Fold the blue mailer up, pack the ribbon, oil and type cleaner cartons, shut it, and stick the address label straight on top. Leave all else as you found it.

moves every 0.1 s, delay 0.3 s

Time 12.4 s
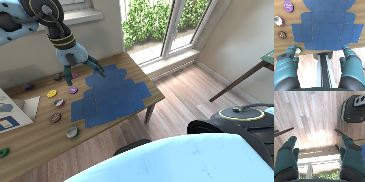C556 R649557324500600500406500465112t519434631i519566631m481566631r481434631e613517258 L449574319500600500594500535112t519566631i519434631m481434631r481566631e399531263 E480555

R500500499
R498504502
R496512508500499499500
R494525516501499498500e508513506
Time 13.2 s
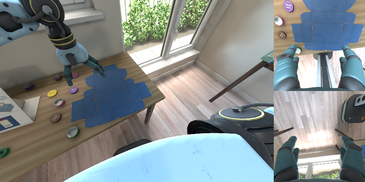C556 R649562328501600500407501464112t519434631i519566631m481566631r481434631e616521260 L450574319500600500594500535112t519566631i519434631m481434631r481566631e399531263 E480555

R434557574516489496500e512543530
R410552587524487498500e507544538
R380543597533486502500e501546544
R343528599542485511500
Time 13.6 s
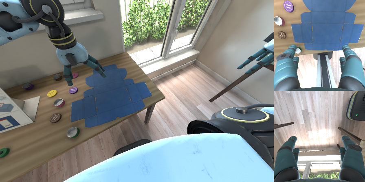C556 R635584349506599510411510456112t519434631i519566631m481566631r481434631e620533268 L450574319500600500594500535112t519566631i519434631m481434631r481566631e399531263 E480555

R303507585548482525500
R270479553549477541500
R264453510545472555500
R291441472536469561500
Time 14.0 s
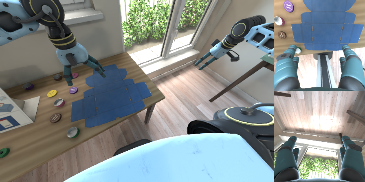C556 R586596384493586551417523449112t519434631i519566631m481566631r481434631e619550285 L450574319500600500594500535112t519566631i519434631m481434631r481566631e399531263 E480555

R341441448528466560500e479534523
R392445442527463549500e484525514
R433446443536460533500e489515509
R463450447550459516500e492506508
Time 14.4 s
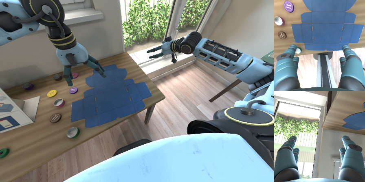C556 R519581385439540569426504433112t519434631i519566631m481566631r481434631e610566299 L450574319500600500594500535112t519566631i519434631m481434631r481566631e399531263 E480555

R483464447562459500500e494497508
R496489444567458488500
R504519441565457478500
R508544442557456471500
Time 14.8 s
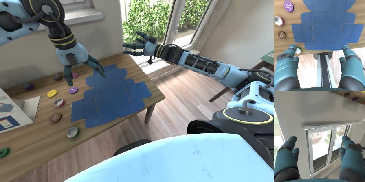C556 R494559364406484530466529410112t519434631i519566631m481566631r481434631e607569302 L450574319500600500594500535112t519566631i519434631m481434631r481566631e399531263 E480555

R510558447549457465500
R511562455542460461500
R513559468538465459500
R518553483535471459500
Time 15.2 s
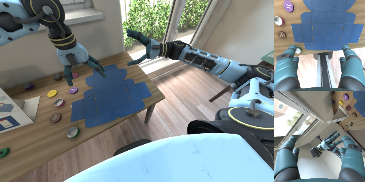C556 R495568345402504481515581443112t519434631i519566631m481566631r481434631e605566305 L450574319500600500594500535112t519566631i519434631m481434631r481566631e399531263 E480555

R522545498533476460500
R526536510531482462500
R527525518529487465500
R527515523526491469500
